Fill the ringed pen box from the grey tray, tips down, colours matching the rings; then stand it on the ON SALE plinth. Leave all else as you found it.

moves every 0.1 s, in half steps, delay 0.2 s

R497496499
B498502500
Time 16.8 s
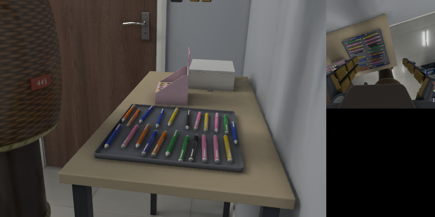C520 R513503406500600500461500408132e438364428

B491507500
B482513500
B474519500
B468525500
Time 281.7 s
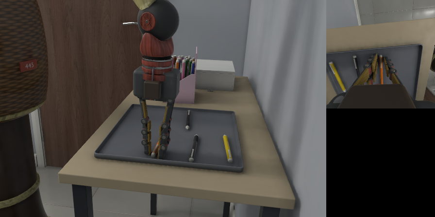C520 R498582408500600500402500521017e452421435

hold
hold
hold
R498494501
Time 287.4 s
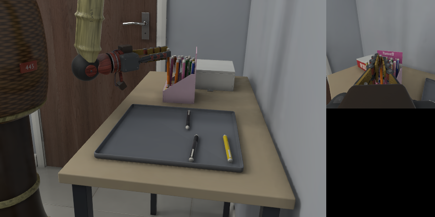C520 R503549512583493555555501417009e448449474

R506526508490500512500
R505512504
R500500500497500504500
R497496499
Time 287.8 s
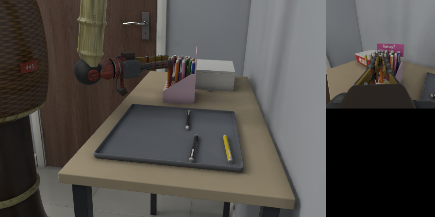C520 R505555514583501555555500417009e449450475

hold
R497496499500500500510
R497496499500500500505
hold
hold
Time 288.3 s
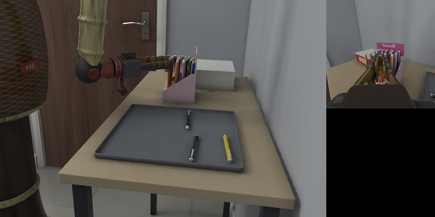C520 R505555514583502555555500417009e449449475

hold
hold
R496496497
R491498487502504499500
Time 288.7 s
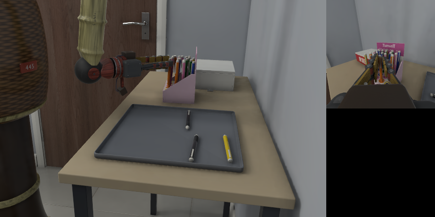C520 R505555514583502555555500417014e449450475

R483500473504510503500
R483500459508518516500
R490500446511526530500
R498500445513530538500
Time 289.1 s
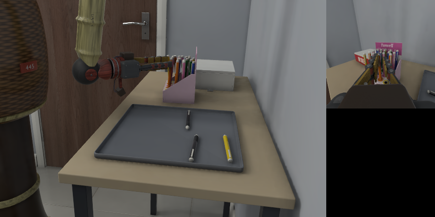C520 R503555510586502551551503414014e448448474

R505500444512532541500
R510500441513534543500
R513500439513536543500
R514500436514538540500
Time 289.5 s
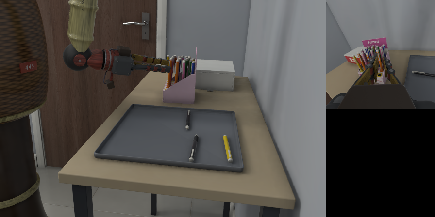C520 R503556498591524533528523407014e447434474

R516500435515538537500
R519502432517540536500
R522502430517542536500
R524502429517542534500
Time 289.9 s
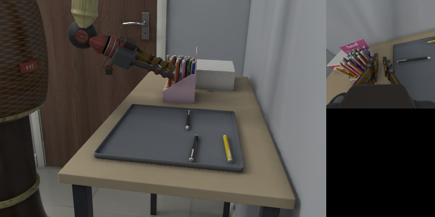C520 R507557485587547513494537407014e446419476

R523504432517542532500
R526504428518542531500
R528504424518542531500
R530506419519540533500
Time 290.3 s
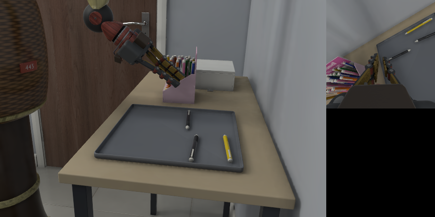C520 R512559470575566496459543420014e446409474

R529506417521538532503
R533506415520538530500
R532508414520538530500
R533510415520536530500
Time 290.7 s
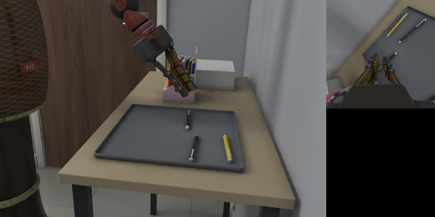C520 R519561453556582489429541443014e448405467

R534512413518536531500
R534514413518536531500
R533514411517536529500
R531514412516536530500
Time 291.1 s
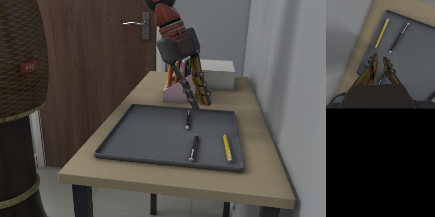C520 R527565435533594490409528470017e454411457

R532516414516536530500
R533520415512532528500
R531522421509528522500
R522516439505520513500
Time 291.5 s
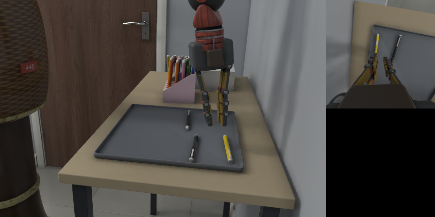C520 R535569416509600497400509498017e461427445

R511508460502510504500
R503500480
R498498492
hold
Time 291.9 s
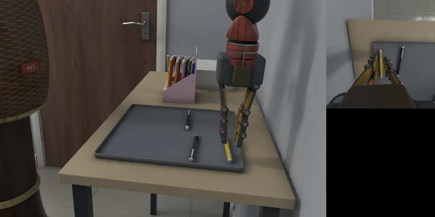C520 R540573405499600501401499510017e464439440

hold
hold
hold
hold
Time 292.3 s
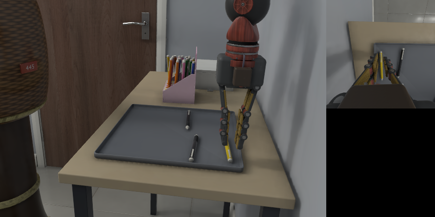C520 R540573404500600500400500510017e464440440

hold
hold
R491510496
R487524493498500501500
R490532494
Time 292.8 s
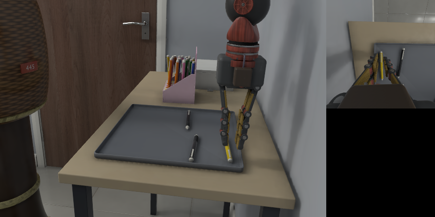C520 R540573404500600500400500510017e464440440

R496526497
R496516500
R496504500
R496496500
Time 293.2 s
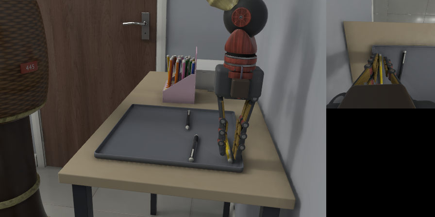C520 R539580403499600500400499510017e464445439

R491496500
hold
R497498499
R500500500
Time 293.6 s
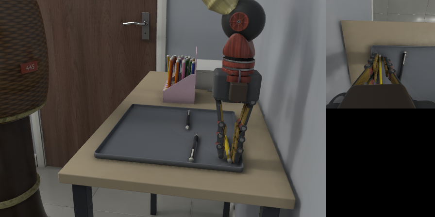C520 R538580403500600499400500510017e464444439

R500502500
R498500501
hold
R497496499500500500483
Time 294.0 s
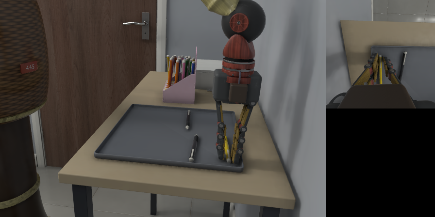C520 R539581403500600499400500510017e464446439

R497496499
hold
hold
hold
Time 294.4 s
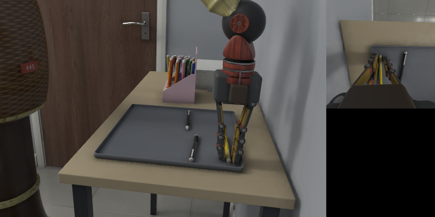C520 R539581403499600499400500510017e464446439

hold
hold
hold
R497494499
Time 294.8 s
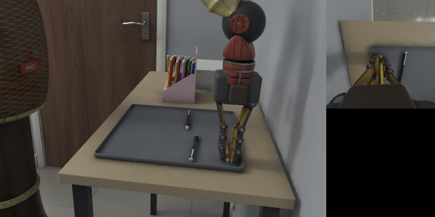C520 R539581403499600499400499510009e464446439

R497480499
R497464499
R498450501
R496448502
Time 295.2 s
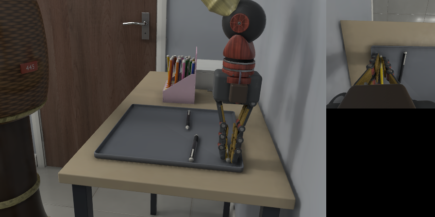C520 R539579403500600499400500510009e464443439

R496464502
R496484500
hold
hold
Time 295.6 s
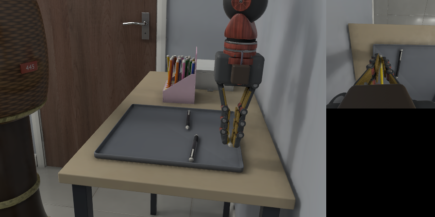C520 R539571403500600499400500510009e463437440

R490490512501498497500
R483482529500494496500
R474470550496486488500
R465464568493480481500
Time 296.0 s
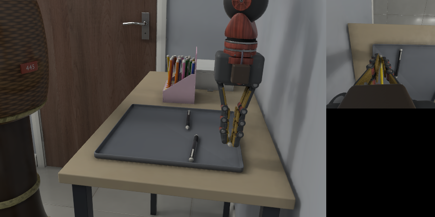C520 R538571405501600500400501509009e462433441

R459462578487472475500
R458466580485468472500
R457468578484466470500
R460470575483466471500
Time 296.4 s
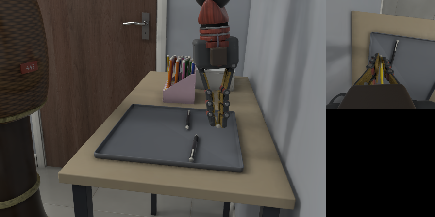C520 R531564419517598493402516491009e455413451

R462474569483468473500
R465476568484470474500
R466476569483470473500
R465476577481468472500
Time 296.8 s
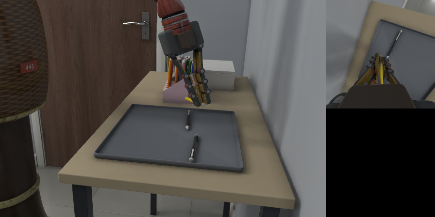C520 R523558435540591487412533465009e446402460

R463476580478466471500
R462476578479466468500
R463476576479464468500
R465480572479462468500
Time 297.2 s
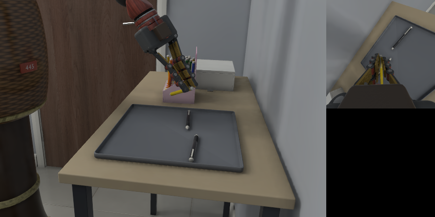C520 R515553451561578486432542440009e441400469

R470480568481460467500
R471482565482458469500
R472482564481458467500
R474484563483458466500
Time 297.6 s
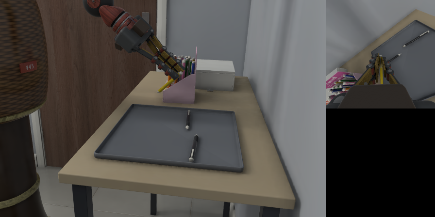C520 R508549466580560494461543418009e439405473

R476484562483460464500
R478484561484462461500
R478484558486462460500
R482484557487462457500
